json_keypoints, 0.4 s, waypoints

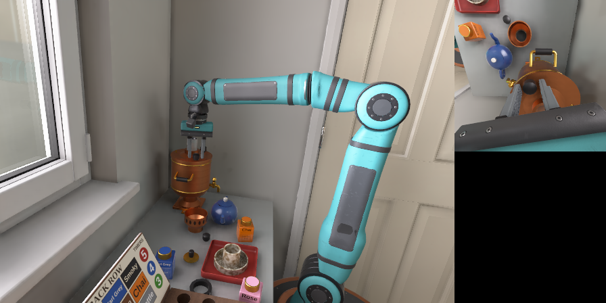R 557 99 241, -1 0 -100, 76 65 0, 35. Camera -66 806 558, 54 -79 -30, -81 -58 8
{"arm": {"points": [557.4, 99.0, 361.0, 535.9, 81.2, 241.1, 577.5, 116.7, 240.9]}}

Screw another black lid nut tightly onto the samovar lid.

{"arm": {"points": [557.2, 99.0, 363.0, 561.0, 71.9, 243.0, 552.5, 125.9, 243.0]}}
